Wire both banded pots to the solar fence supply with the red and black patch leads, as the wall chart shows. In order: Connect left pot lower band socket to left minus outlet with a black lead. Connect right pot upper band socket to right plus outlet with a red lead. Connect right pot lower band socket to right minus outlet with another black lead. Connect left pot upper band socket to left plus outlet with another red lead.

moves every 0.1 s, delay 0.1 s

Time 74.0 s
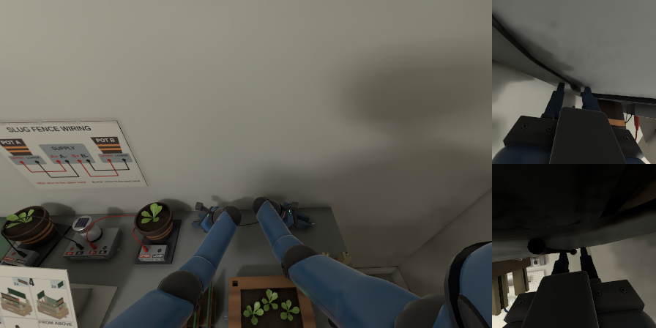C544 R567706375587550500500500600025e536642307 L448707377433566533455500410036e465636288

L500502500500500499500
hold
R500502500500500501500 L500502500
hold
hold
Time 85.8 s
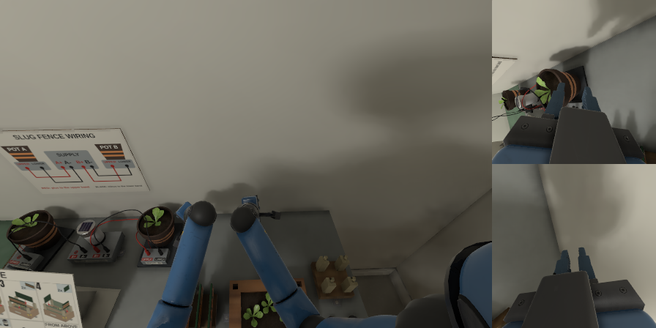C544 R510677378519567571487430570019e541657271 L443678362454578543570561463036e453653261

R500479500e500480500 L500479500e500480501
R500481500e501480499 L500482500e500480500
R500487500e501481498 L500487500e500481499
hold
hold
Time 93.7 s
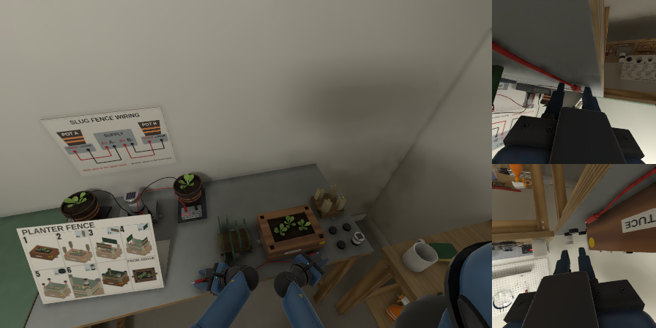C544 R574709339572543553439505579019e557657237 L455725325421559517479500402030e463654256

hold
R499500501499500500500
hold
hold
R500500501
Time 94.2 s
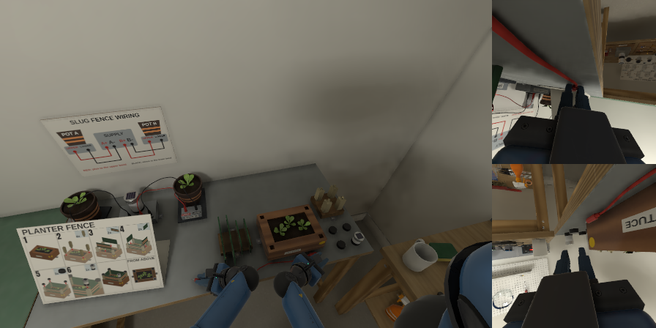C544 R574709339572544553439506579019e557657237 L456725325421559517479500402010e463654256

hold
hold
R499500501500500500517 L498497501
R497500500 L497491501
R491500498 L491484499
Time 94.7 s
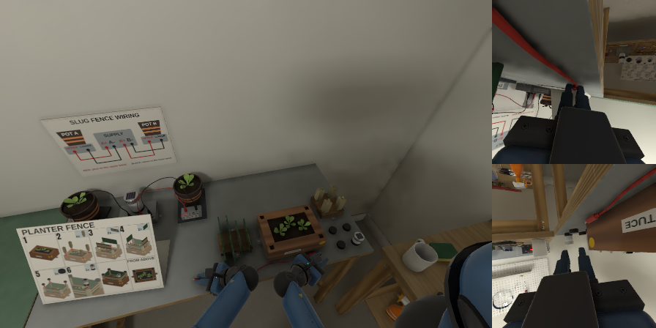C544 R573709339572544553439506579019e557657237 L455723325421559517479500402010e462654254

R485500496 L484480495
R475500494501499500500 L475480492
R467499492502499501500 L466483490500500501500
R462499492502499501500 L461490489
R460500492502498501500 L459496489
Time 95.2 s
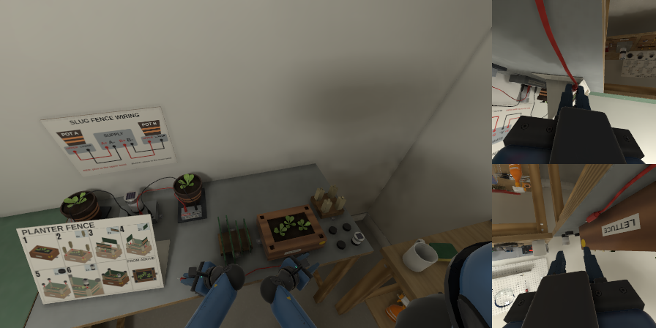C544 R559709336571543555438503578036e560658242 L440715321421559517479500402010e452658242

R458501491 L457499489
R456501492501499501500 L456500489
R455504496501499501500 L456500489
R455507501501499501500 L457500490
R456509508 L459500490
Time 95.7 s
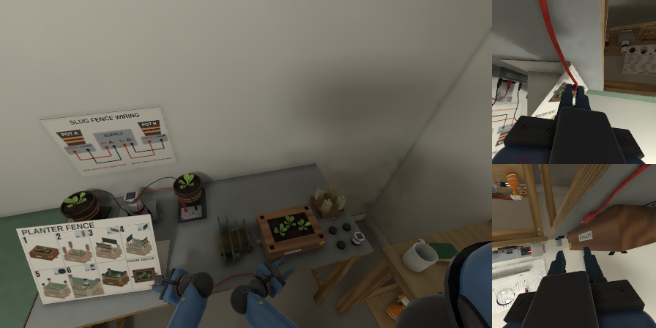C544 R535711333569542559435500576036e554659253 L416714315421559517479500402010e446659229

R458509512500500500500 L462500491
R462508511 L466500492
R467506508 L470500494
R474503503 L476500495
R482501500 L482499495
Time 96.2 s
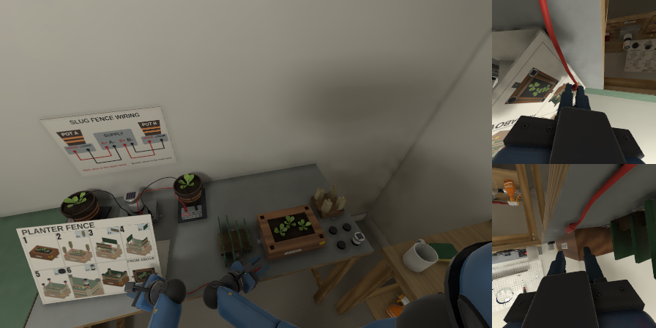C544 R515715337570542559435500576036e537657264 L399715310421559517479500402010e446659223

R490501499 L491499497
L497500499
hold
R500500500
hold
hold
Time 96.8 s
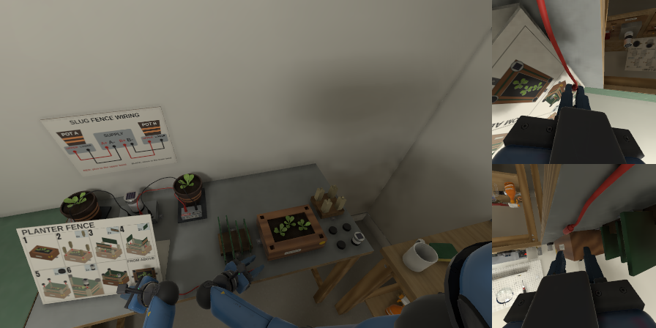C544 R513715337569542559435500576036e534657265 L396715310421559517479500402010e446659223

hold
R496508497500506500496
R493517494500511500500
R493519495500509500500
R496517497500505500500
R498514498
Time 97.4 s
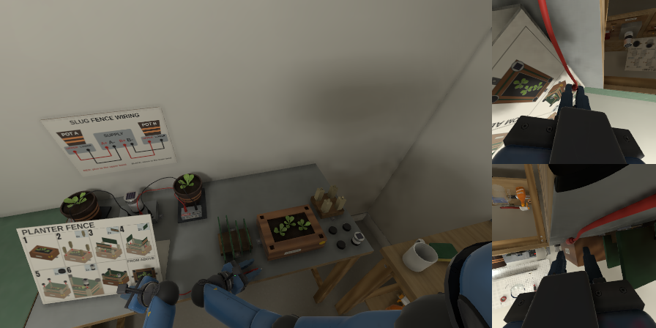C544 R510722335576541550445500583032e522653272 L396715310421559517479500402010e446659223

R500510498499501501500
R501505499
hold
hold
R501502500500500500468
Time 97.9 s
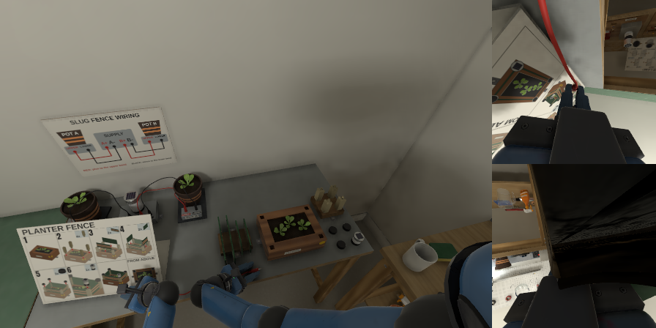C544 R510725335576542549446500584032e519651274 L396715310421559517479500402010e446659223

hold
L500499500
hold
hold
hold
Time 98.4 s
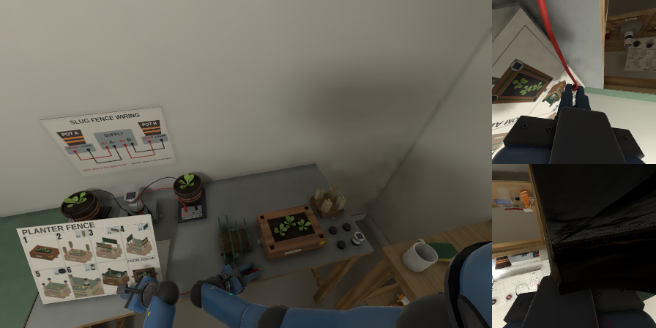C544 R510725335577541549446500584014e519651274 L396715310421559517479500402010e446659223

hold
hold
hold
hold
R500499501 L502494505502499499500
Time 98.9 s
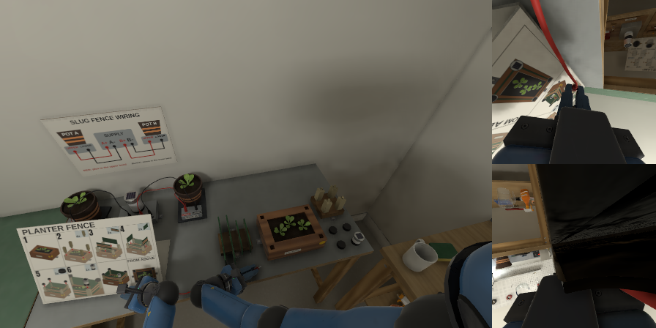C544 R510725335577541549446500584010e519651274 L396714310421559517479500402010e446659223

R500497502 L503488510503499499500
R500494501 L504484512504499498500
R501491500 L504483512505498498500
R501488499 L504479514506498498500
R501486499 L504475515507498498500
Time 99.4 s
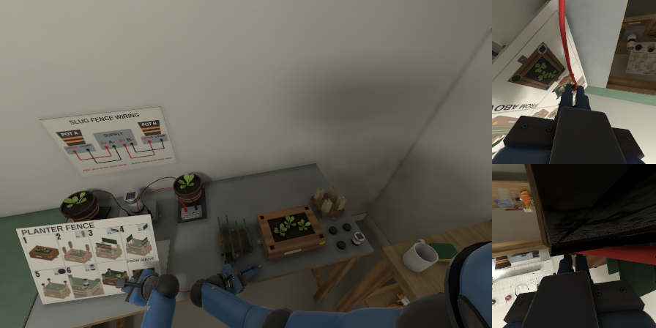C544 R510722334576542549446500584010e523653271 L398707315422560519482508402010e446659225

R499480500501500501500 L504469519509497497500
R497474503503502502500 L504461523511497497500
R493466509510505505500 L502452527513497497500
R490459515516508508500 L499447530515496497500
R489456520520511512500 L495445531516497498500
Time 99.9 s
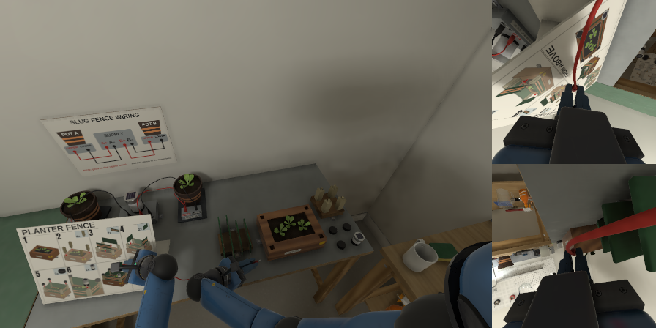C544 R508708337576542550451488586010e527655269 L399686327424559528488529405010e446659233

R490456523523513514500 L493445530516498499500
R492460523525514514500 L493449528515498498500
R493463522525514514500 L494453527514499498500
R495466522525514514500 L494458528513501498500
R496470522524514515500 L495464529512502498500
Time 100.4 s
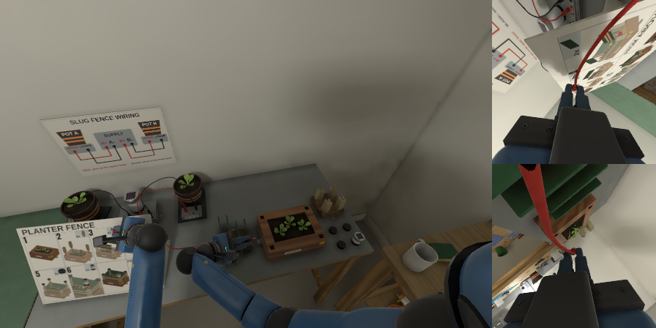C544 R503685349577541549482441579010e522652275 L396658343425553541493555417010e445657247

R496474522524514516500 L495471530510502497500
R495476522524514517500 L496477531509503496500
R493479523523513517500 L497485532507505495500
R491481523523512517500 L498493533506506494500
R490483523523512518500 L497499533505505493500
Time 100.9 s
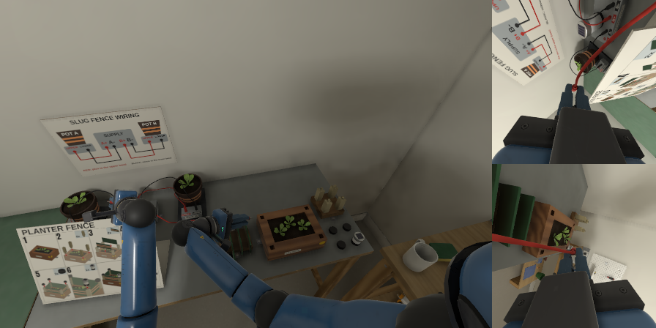C544 R500672362577544547523413544010e516647284 L393645360432550554493568427010e442654260

R489484523523512520500 L497503533503505492500
R488484523522512520500 L498507532502506491500
R487485523521512520500 L497510531502506491500
R487485523521512521500 L497512530502505491500
R487485523521512521500 L496513528501505490500
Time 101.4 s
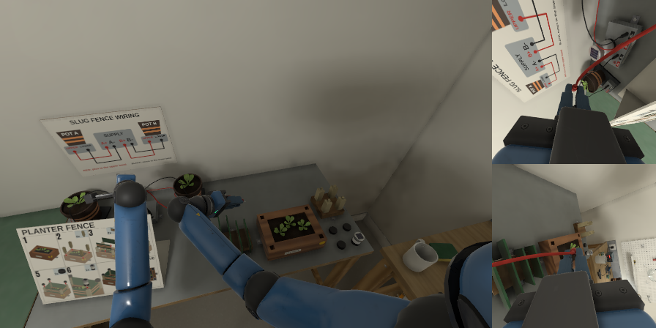C544 R494664374570551550560420498010e511641292 L392649379446556563497573432010e437649272

R487486522519512520500 L497513525501504490500
R488486520516511518500 L497511521501503490500
R491488515513509515500 L497509516501503492500
R494492510509506511500 L498506511501502494500
R497495505505503506500 L500503505
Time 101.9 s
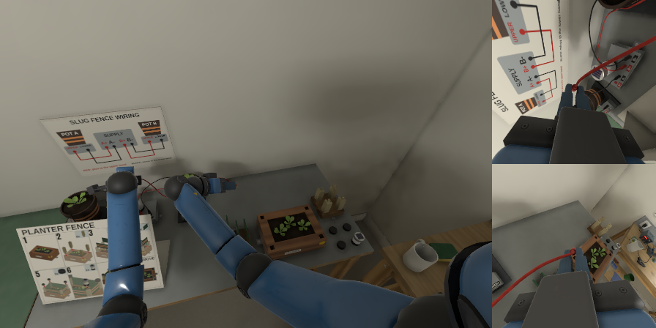C544 R488657385562558553578450463010e507635298 L390655390461563567505574433010e433644278

hold
hold
hold
hold
hold
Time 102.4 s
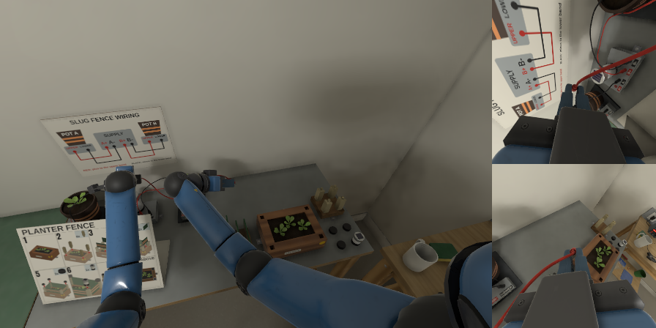C544 R487656386561558553579453460010e507634299 L390655391462563567506574434010e432644279

R500500500 B501501501
B504502504
B508504507
B511505510
B514507513
